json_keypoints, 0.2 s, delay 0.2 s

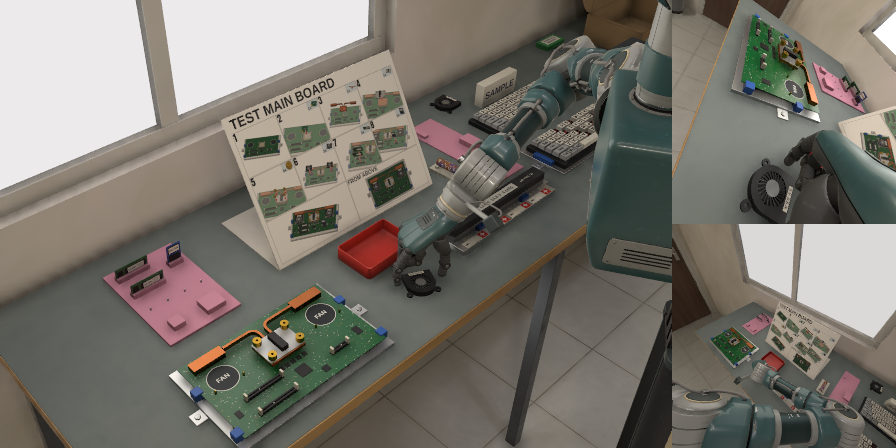R 357 -120 821, 0 0 -100, 83 56 0, 49, tips 15 3 124, 15 90 125, 6 43 74, -10 40 66, -22 39 59. Base. Camera 189 948 1802, 23 -75 -63, -96 -29 0
{"arm": {"points": [357.1, -119.8, 940.6, 328.5, -139.0, 820.6, 385.6, -100.8, 820.6], "thumb": [15.1, 3.0, 123.9], "index": [15.1, 90.0, 125.1], "middle": [6.0, 43.4, 74.4], "ring": [-9.8, 40.3, 65.9], "little": [-21.6, 39.2, 59.3]}, "base": [0.0, 0.0, 0.000]}

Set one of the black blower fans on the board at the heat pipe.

{"arm": {"points": [357.2, -119.7, 933.2, 328.8, -138.7, 813.2, 385.8, -100.6, 813.2], "thumb": [15.0, 2.8, 123.8], "index": [15.1, 90.1, 125.0], "middle": [6.0, 43.4, 74.5], "ring": [-9.8, 40.5, 66.6], "little": [-21.4, 39.4, 60.1]}, "base": [-0.1, 0.1, 0.000]}
